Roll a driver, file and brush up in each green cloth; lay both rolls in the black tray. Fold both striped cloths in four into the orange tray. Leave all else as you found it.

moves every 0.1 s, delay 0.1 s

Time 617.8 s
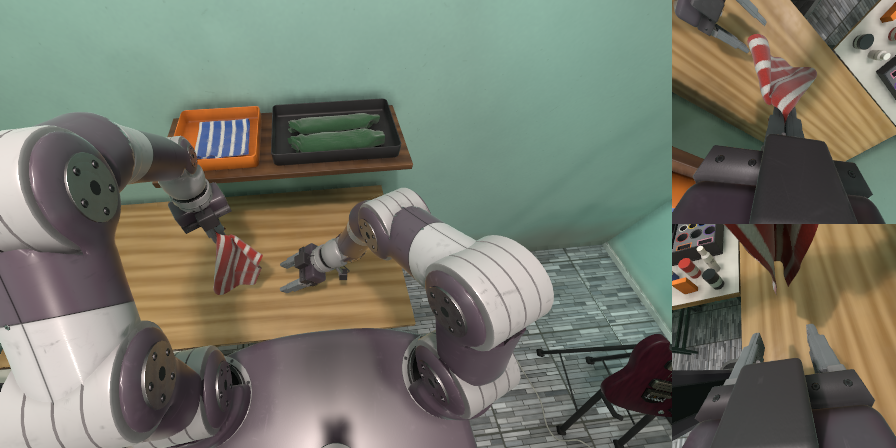C556 R465690332424565492490500599059e523590311 L435641337500600500419500441006e446541283 E494556

hold
hold
hold
hold
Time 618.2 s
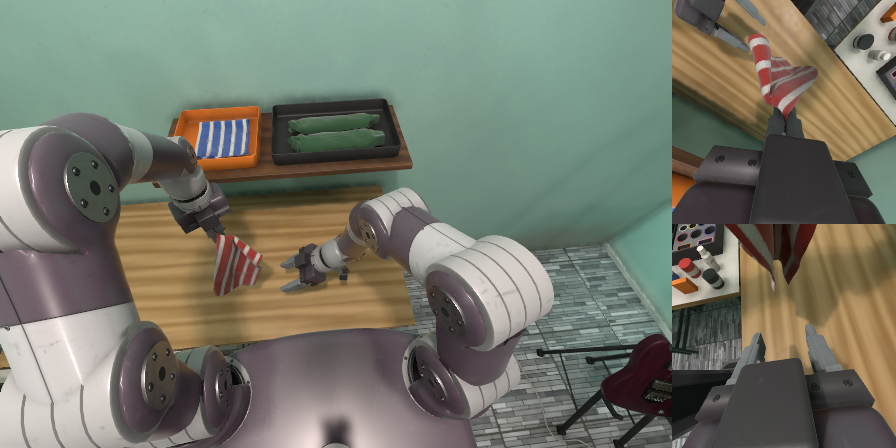C556 R465690332424565492490500599059e523590311 L435641337500600500419500441006e446541283 E494556

hold
hold
hold
hold
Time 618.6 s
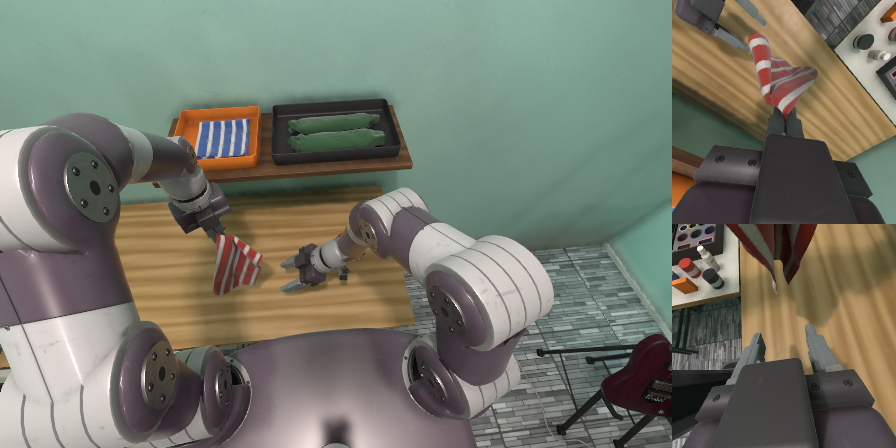C556 R465690332424565492490500599059e523590311 L435641337500600500419500441006e446541283 E494556

hold
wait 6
Re502504497
Re503506494
R502499500500500498500e504501493 L501498499
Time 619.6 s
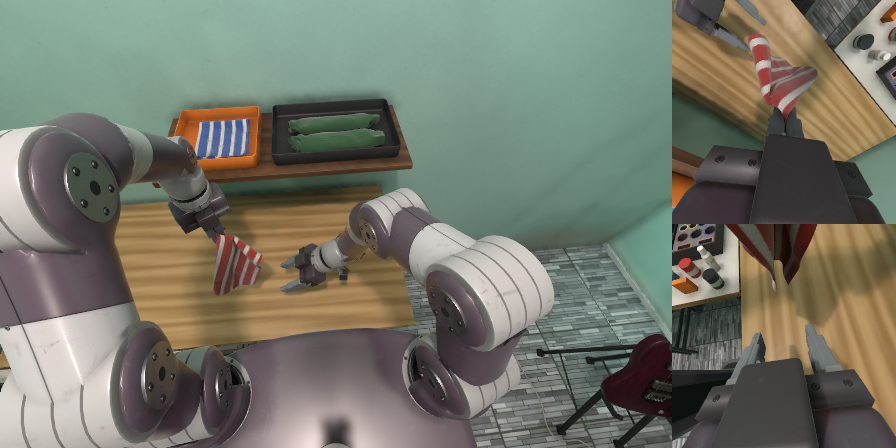C556 R465690332424565492490500599059e523591310 L435641337500600500419500441006e446541283 E494556

R508499501502500491500e501490493 L501496499e500501498
R514498500503500485500 L500495499e500499499
R515497501503501483500 L500495498e500498500
R516498501503501482500 L501496499
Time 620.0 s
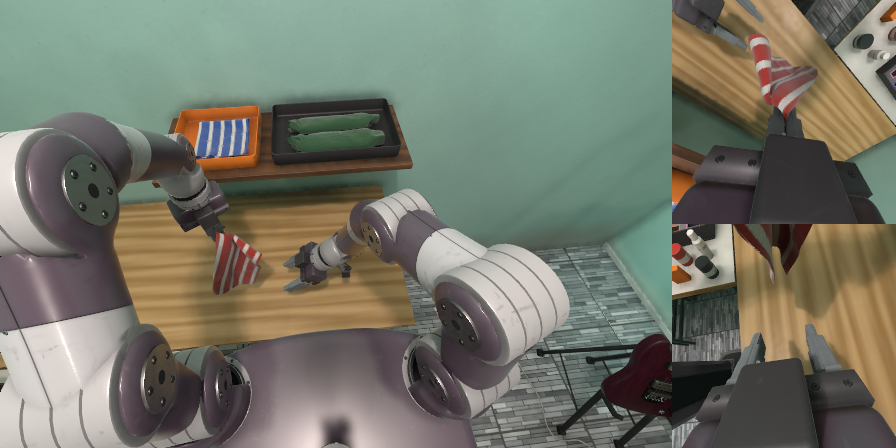C556 R469690332435576494490499599059e522584307 L435640337500600500419500441006e446541282 E494556

R516498501503500481500 L501495500
R517497502503501481500 L501495499
R517497502503501482500 L500495499
R517497501502500482500 L500495498
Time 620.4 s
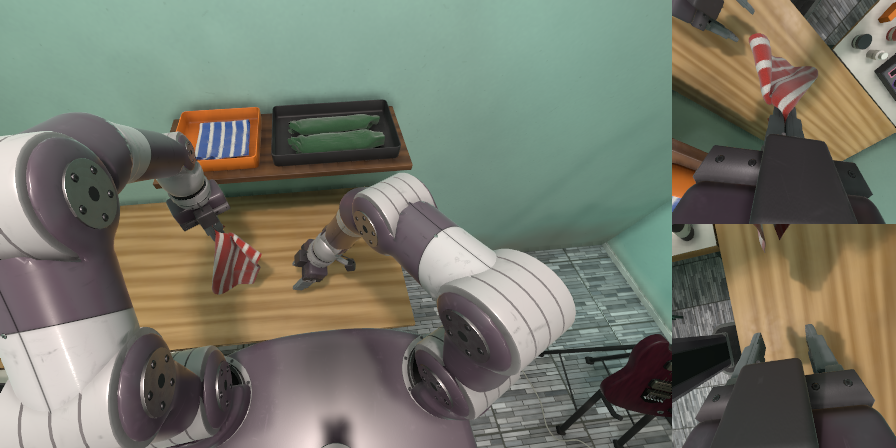C556 R476690334458591499491497600059e518575307 L435639337500600500419500441006e446541281 E494556

R517496501502501481500 L501495499
R516496501503501482500 L501495499
R514497501503500485500 L501496499
R512497500502500487500 L501496499
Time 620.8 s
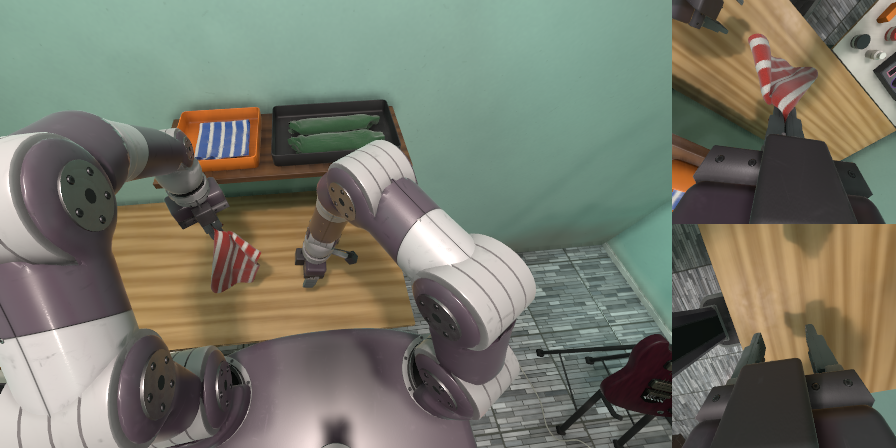C556 R483688335483599503490495599059e508566313 L435637337500600500419500441006e447540280 E494556

R511498500503500490500e485493506 L501496499
R505500502507501498500 L500496499
R499499503510501506500 L501495498
R498498504512500509500e506501493 L502494498e500494502
